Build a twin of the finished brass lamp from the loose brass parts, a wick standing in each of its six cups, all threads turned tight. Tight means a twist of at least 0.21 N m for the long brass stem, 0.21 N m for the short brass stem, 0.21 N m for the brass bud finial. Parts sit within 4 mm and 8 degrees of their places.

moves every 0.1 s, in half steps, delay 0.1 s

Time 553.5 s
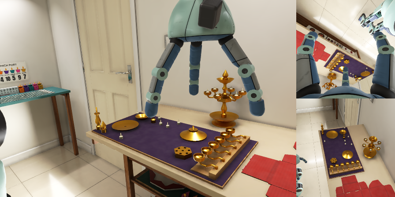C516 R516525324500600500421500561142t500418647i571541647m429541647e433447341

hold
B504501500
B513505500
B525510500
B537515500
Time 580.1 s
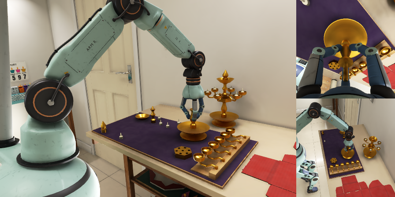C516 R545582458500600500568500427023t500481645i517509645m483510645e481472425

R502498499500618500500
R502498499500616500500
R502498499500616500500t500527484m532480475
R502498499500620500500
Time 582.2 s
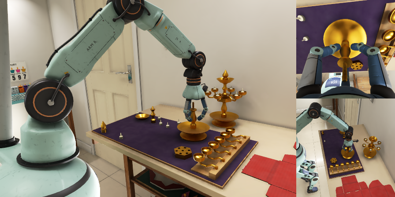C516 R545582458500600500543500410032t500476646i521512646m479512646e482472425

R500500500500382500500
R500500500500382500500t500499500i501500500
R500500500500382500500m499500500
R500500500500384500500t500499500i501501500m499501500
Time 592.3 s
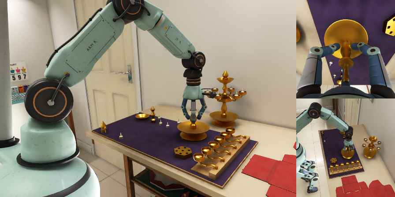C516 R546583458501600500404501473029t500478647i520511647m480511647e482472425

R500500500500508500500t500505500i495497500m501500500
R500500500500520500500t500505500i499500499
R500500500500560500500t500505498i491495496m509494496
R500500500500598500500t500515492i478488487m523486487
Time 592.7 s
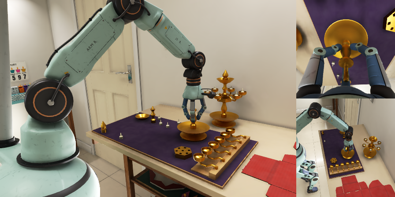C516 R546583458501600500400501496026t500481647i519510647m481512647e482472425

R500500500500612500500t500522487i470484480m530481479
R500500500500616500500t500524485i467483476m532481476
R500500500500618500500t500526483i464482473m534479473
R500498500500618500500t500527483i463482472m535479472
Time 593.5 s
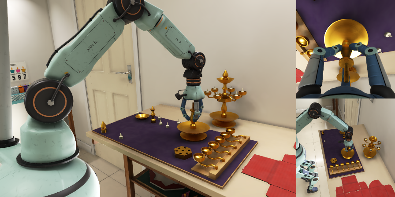C516 R545583458500600500516500599023t500482645i519509646m483510646e482472425

R501498502500616500500
R503498503500618500500
R503498503500618500500i462483471
R503498501499620498500
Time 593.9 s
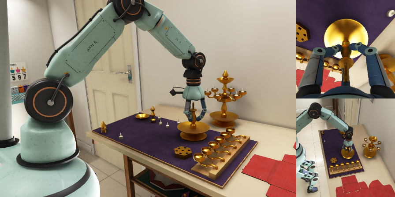C516 R545583458500600500587501549023t500482646i518508646m483510646e482472425

R503498501499616498500
R503498501502618499500i462484472
R504498500502618499500
R504498500500618500500
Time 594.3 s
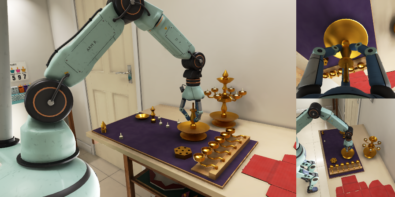C516 R545583458500600500593500464023t500482646i518509646m483510646e482472425

R504498500500618500500
R504498498500618500500
R504498498500618500500
R504498498499618498500
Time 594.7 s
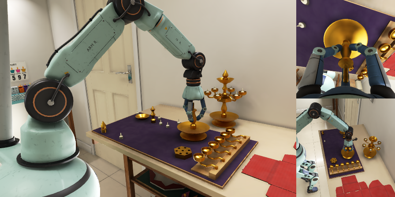C516 R545583459500600500530500405023t500482646i517509646m482509646e482472425

R502498499499618498500
R501498497500616500500
R501498497500618500500
R501498497500610500500
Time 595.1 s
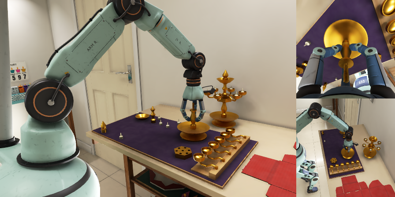C516 R545583459500600500444500417023t500482646i517509646m482509646e482472425

R501498497500568500500
hold
hold
hold
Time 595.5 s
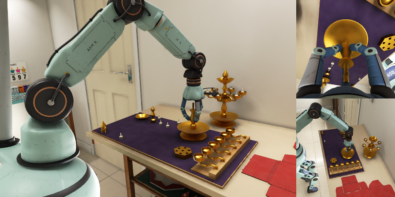C516 R545583458500600500422500438023t500482646i517509646m482509646e482472425

Rt500515493i479491489m520489489
R500498500499496498500t500501500i499500500m501500500
R500498500499490498500t500498500i502501500m499501500
R499500498500478500500t500496500i503502500m497501500
R500500500500440500500t500496499i503501499m497502499
R500500500500402500500i503501500
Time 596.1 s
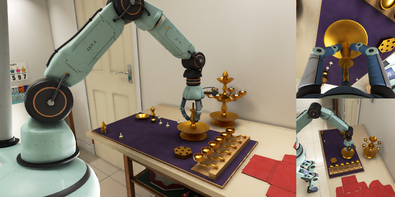C516 R546583458501600500431500427030t500478646i520511646m479511647e482472425

R500500500500386500500i502501500
R500500500500384500500t500498500m499501500
R500500500500384500500t500498501i501501500
R500500500500384500500
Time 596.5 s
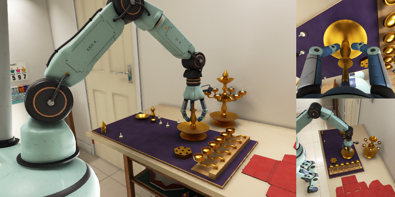C516 R546583458501600500510500401035t500475645i522512646m477513646e482472425

R500500500500382500500t500499501i501501500
R500500500500384500500
R500500500500382500500
R500500500498384501500
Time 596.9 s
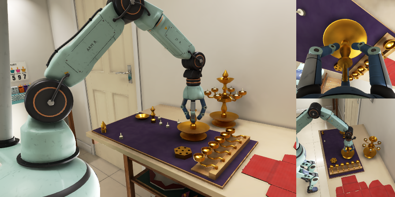C516 R546583458501600500584499446037t500474647i523513646m477513646e482472425

R500500500498384501500
R500500500500384500500
R500500500500382500500
R500500500500382500500
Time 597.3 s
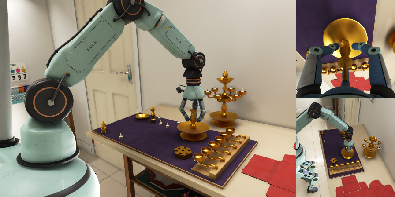C516 R545583458501600500595499532037t500474647i523513646m477513646e482472425

R500500500500384500500
R500500500500384500500
R500500500498384501500
R500500500498382501500
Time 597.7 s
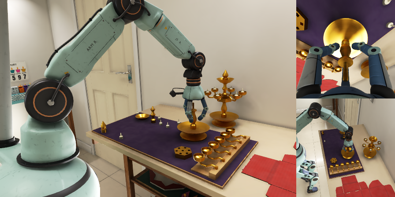C516 R545583458500600500535500594037t500474647i523513646m477513646e482472425

R500500500500382500500
R500500500500382500500
R500500500500382500500
R500500500500384500500
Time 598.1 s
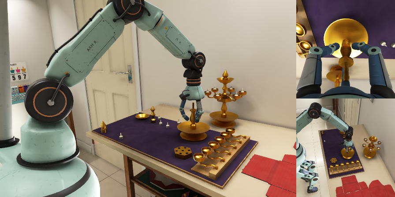C516 R545583458500600500448500586037t500474647i523513646m477513646e482472425

R500500500500384500500
R500500500500384500500
R500500500500384500500
R500500500500390500500
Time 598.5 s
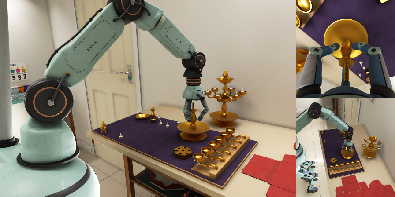C516 R546583458500600500401500514037t500474647i523513646m477513646e482472425

R500500500500432500500
hold
hold
hold
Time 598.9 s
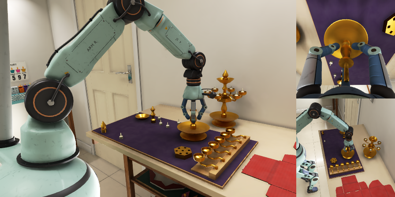C516 R546583458500600500404500473037t500474647i523513646m477513646e482472425

Rt500505500i496498500m504498500
R500500500500504500500
R500500500500510500500t500505500i496498500
R500500500500520500500t500505500i496498500m504498500
R500500500500558500500t500505500i496498500m504498500
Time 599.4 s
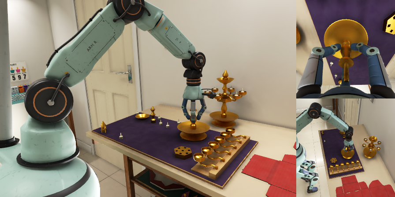C516 R545583458500600500402500478028t500479647i520511647m480511646e482472425

R500500500500596500500t500505497i493496497m506496497
R500502500500614500500t500516491i479489487m520488488
R500502500500618500500t500526484i467482476m531481477
R500500500500618500500t500528483i465482473m533480474
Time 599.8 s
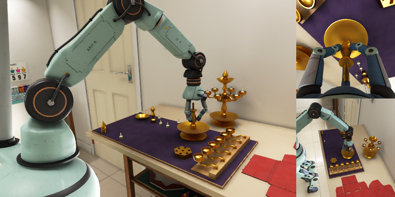C516 R546583458500600500412500548024t500481646i518509646m483511646e482472425

R500498500500616500500
R501498502500616500500
R501498502500616500500
R501498502500618500500i464483474m531479475
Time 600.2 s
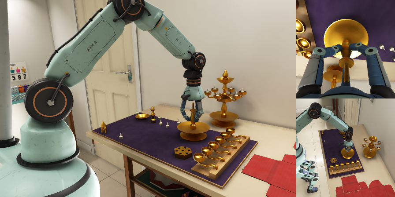C516 R545583458500600500483500598023t500482646i519509646m484511645e482472425

R501498502500616500500
R501498502500618500500
R503498501500616500500
R503498501500618500500
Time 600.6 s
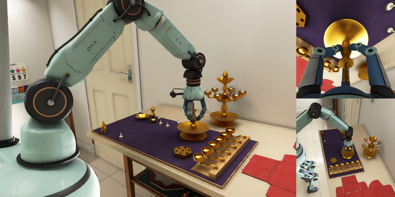C516 R545583458500600500566500575023t500481646i518509646m483510645e482472425

R503498501499616498500
R503498501499616498500
R503498501502618499500i465484474
R504498500502618499500
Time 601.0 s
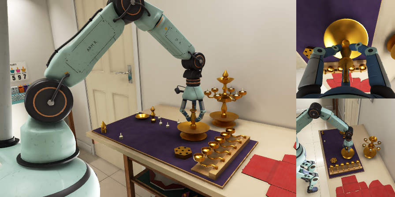C516 R545583458500600500600500496023t500481646i518509646m483510645e482472425

R504498500500618500500
R504498498500616500500
R504498498500616500500
R504498498499616498500
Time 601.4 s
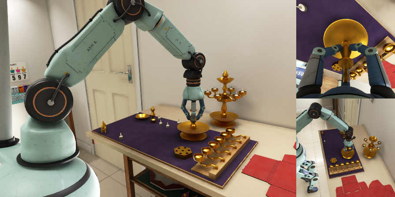C516 R545583459500600500559500419023t500481646i517509645m483510645e482472425

R502498499499616498500
R502498499500616500500
R502498499500616500500
R501498497500616500500
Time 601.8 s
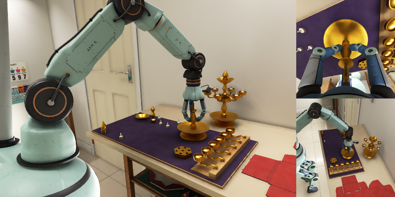C516 R545583459500600500475500403023t500482646i517509645m482510645e482472425

R501498497500610500500
R502498499500568500500
R500498500499522498500
hold
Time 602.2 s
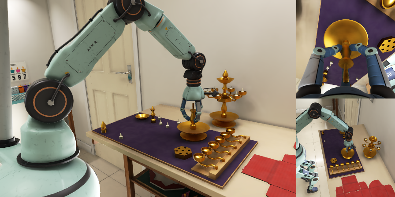C516 R546583458500600500422500437023t500482646i517510645m482510645e482472425

R500498500500500500500
Rt500521488i472487482m526483482
R500498500500498500500t500508497i490495496m510494496
R500498500500496500500t500499500i501500500m499500500
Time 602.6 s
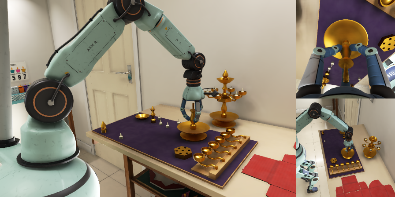C516 R546583458501600500422501437023t500481646i517510646m482510646e482472425

R500498500500490500500t500497500i503501500m498501500
R500500500500480500500t500496500i503502500m497502500
R500500500500442500500
R499500498500404500500t500498500i501501500
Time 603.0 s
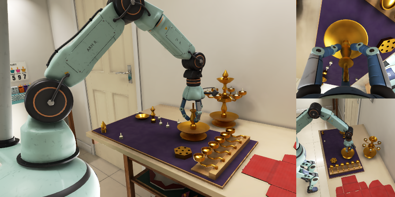C516 R546583459501600500432501426031t500478646i520511646m479511646e482472425

R499500498500388500500t500498500i501501500
R500500500500382500500t500498500i501501500
R500500500500382500500t500498500i502501500m499501500
R500502500500382500500
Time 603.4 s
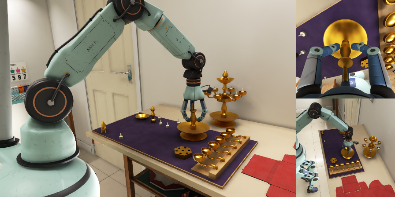C516 R545583458500600500511500401034t500475646i522513646m478512646e482472425

R500500500500384500500
R500500500500382500500
R500500500500382500500
R500500500500384500500
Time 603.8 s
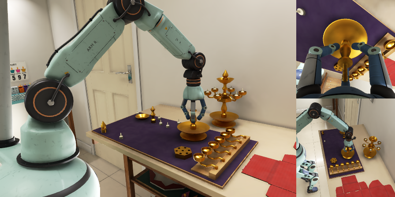C516 R545583458500600500585500447036t500474646i523513646m477513646e482472425

R500500500500384500500
R500500500500382500500
R500500500500382500500
R500500500500384500500
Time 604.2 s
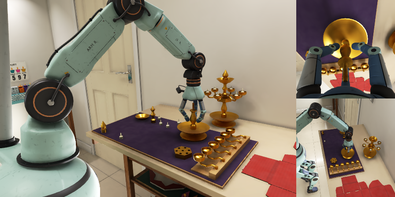C516 R545583458500600500595500532036t500474646i523513646m477513646e482472425

R500500500500384500500
R500500500500384500500
R500500500498384501500
R500500500500382500500
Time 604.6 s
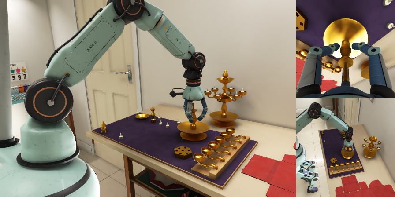C516 R545583458500600500535500594036t500474646i523513646m477513646e482472425

R501500502500382500500
R500500500499384498500
R500500500499384498500
R500500500500382500500
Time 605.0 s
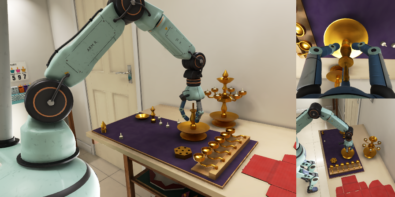C516 R545583458501600500448501585036t500474646i523513646m477513646e482472425

R500500500500384500500
R500500500500390500500
R500500500500434500500
R500500500500478500500
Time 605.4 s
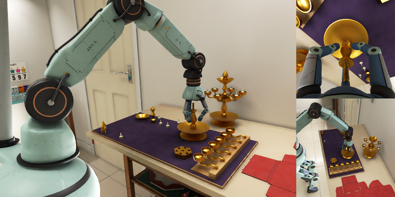C516 R545583458501600500402500521036t500474646i523513646m477513646e482472425

hold
hold
R500500500500502500500t500504500i496498500m504498500
R500500500500504500500
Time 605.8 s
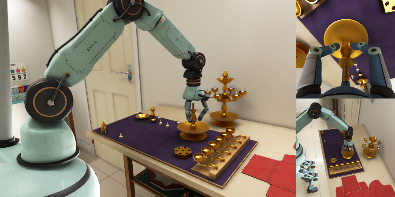C516 R545583458501600500401501517035t500475646i522513646m478513646e482472425

R500500500500510500500m504498500
R500500500500522500500t500504500i496498500m504498500
R500500500500556500500i496498500m504498500
R500500500500594500500t500501500i500501500m499500500
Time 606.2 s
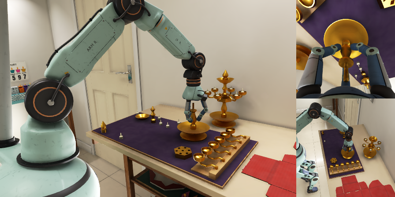C516 R545583458501600500408501539027t500479646i520510647m482512647e482472425

R500500500500610500500t500509496i486493493m513491493
R500502500500612500500t500521489i472485482m526483482
R500500500500612500500t500528483i464480472m535479472
R500500500500614500500i465482473m533479473
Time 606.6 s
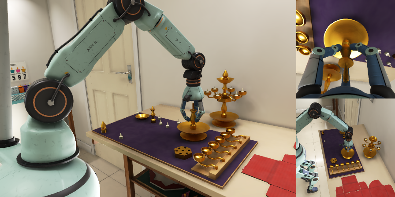C516 R545583458501600500468500595023t500481646i518509646m484510646e482472425

R500500500500616500500
R500498500500612500500
R503498501500612500500
R503498501500610500500
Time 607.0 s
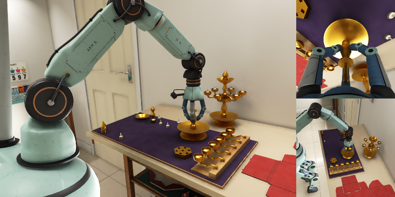C516 R545584458500600499551501586023t500481645i518509646m484510645e482472426

R501498502502588499500
R503498501502560499500
R503498501500552500500
R503498501500550500500
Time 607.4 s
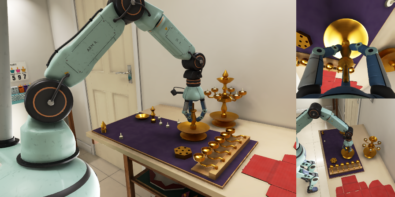C516 R545584458500600500589500546023t500481645i518509646m484511645e482473426

R503498501502548499500
R503498501502546499500i464484474m531479475
R501498502500536500500
R503498501500524500500
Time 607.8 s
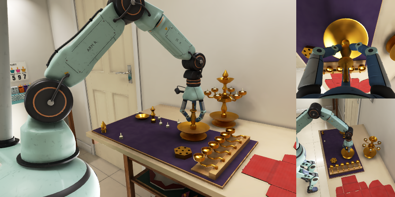C516 R545584458500600500599500515023t500481645i518509646m484511645e482472425

R503498501500518500500
R503498501499516498500
R503498501499516498500
R503498501502516499500
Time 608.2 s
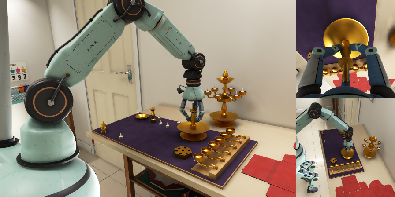C516 R545584458500600499600500502023t500481645i518509646m484511645e482472426

R500500500500496500500i464484474m531478475
hold
hold
hold
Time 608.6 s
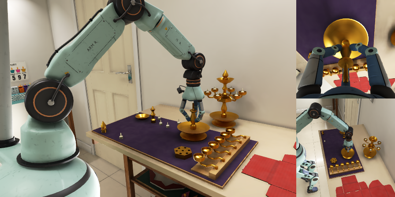C516 R545584458500600499600500504023t500481645i518510646m484510646e482472426

hold
R502500499500518500500t500524486i467485478m529480478
R502500499500534500500t500519490i473489484m522483484
R500500500500538500500t500522488i470488481m525481481
R500500500500536500500t500525486i466486477m528479478
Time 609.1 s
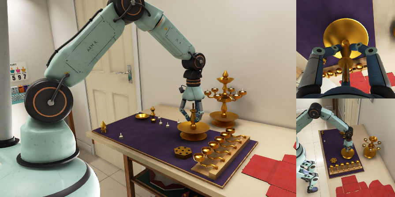C516 R545584458500600499599500484023t500481645i518509646m484511646e482472426

R500500500500524500500t500527483i464485473m531477474
hold
Ri463486473
hold
R502500499500504500500
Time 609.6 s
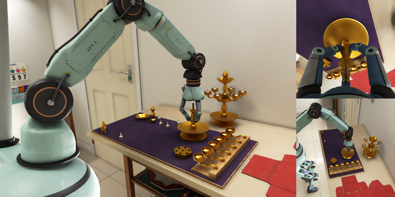C516 R545584458500600499597500474023t500481645i519509646m485511645e482472425

R502500499500514500500
R503500501500524500500
R503500501500518500500m529476474
hold
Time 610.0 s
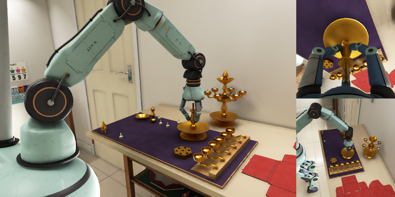C516 R545584458500600500593500464023t500481645i519508646m485511645e482473425

Rt501527484i462487473m529475475
hold
R500500500500500500500
Rt501527484i461488473
hold
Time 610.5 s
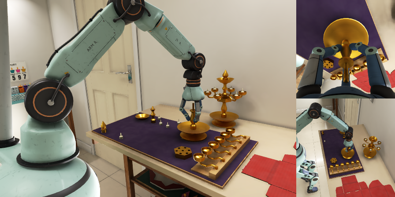C516 R545584458500600500594500465023t500481645i519508646m485511645e482472425

hold
R503500501500504500500t501523487i465489478m526478479
R503500501500506500500t500510495i484495493m511490493
Rt500499500i501500500m499500500
Rt500498500i502502500m498501500
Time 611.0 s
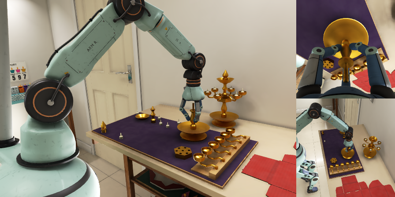C516 R545584458500600500593500463025t500479645i520508646m484512646e482472425

R501498502t500496500i503503500m496502500
R500494500t500486500i511509500m486507500
R500472500t500470500i521514501m473514500
R500448500t500470501i525516501m472514501
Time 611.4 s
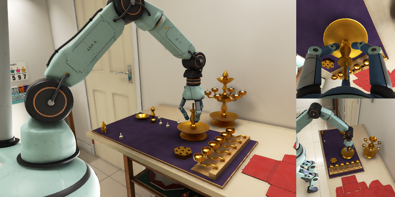C516 R545581458500600500593500463054t500463646i531516647m471518646e481471425

R500418500500498500500i518512500
R498398496500500500500
R491396480500510500500t500498500
R481416460498520501500
